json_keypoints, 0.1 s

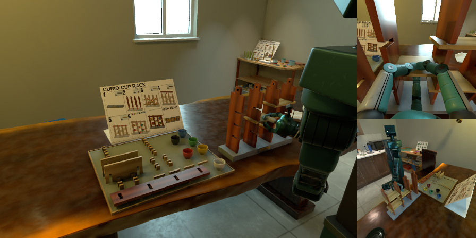R 590 -207 169, 97 23 -4, 19 -86 -48, 2, tips 0 -6 147, 6 3 148, -13 8 151. Base. Camera -318 462 605, 89 -24 -39, -25 -97 2
{"arm": {"points": [473.2, -235.5, 173.4, 587.7, -198.0, 173.8, 591.8, -216.9, 163.3], "thumb": [0.0, -6.0, 147.5], "index": [5.9, 3.4, 148.3], "middle": [-13.1, 7.6, 151.3]}, "base": [0.0, 0.0, 0.000]}

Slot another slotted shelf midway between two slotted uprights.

{"arm": {"points": [474.5, -234.7, 173.3, 587.0, -187.9, 178.8, 595.1, -225.3, 158.0], "thumb": [0.0, 11.5, 135.3], "index": [-19.0, -10.5, 125.4], "middle": [20.4, -11.5, 123.4]}, "base": [0.2, 0.0, 0.000]}
